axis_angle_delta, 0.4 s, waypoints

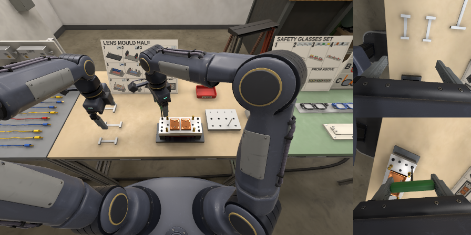R 433 69 181, 0 0 -100, 87 48 0, 83. L 388 279 187, 0 0 -100, 100 0 0, 110. Base. Head 0 55. Camera 44 1 656, 57 0 -82, 0 -100 0

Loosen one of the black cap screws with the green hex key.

right position: 0.0 0.0 -0.2; rotation: 0.00 0.00 1.00 30.3; gripper: 7.0
left position: 0.0 -0.1 0.1; rotation: 0.30 -0.44 0.85 0.2
base: 0.0 0.0 0.0
